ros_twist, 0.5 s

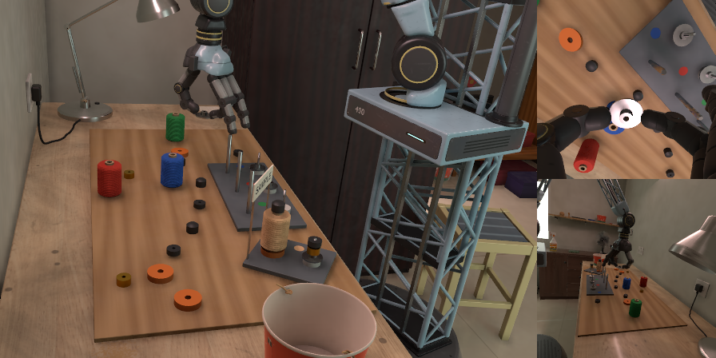R 562 -188 177, 0 1 -100, -49 87 0, 33, tips 0 -30 158, 30 101 174, 0 27 160, -30 100 173. Camera 1171 1009 623, -52 -75 -41, -85 52 11

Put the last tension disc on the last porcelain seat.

twist: {linear: {x: -0.075, y: 0.227, z: 0.015}, angular: {x: 0.00, y: 0.00, z: 0.00}}
gripper: {position: 0.018}
thumb: {thumb_x: 0.000, thumb_y: 0.000, thumb_z: 0.000}
index: {index_x: 0.000, index_y: 0.000, index_z: 0.000}
middle: {middle_x: 0.000, middle_y: 0.000, middle_z: 0.000}
ring: {ring_x: 0.000, ring_y: 0.000, ring_z: 0.000}
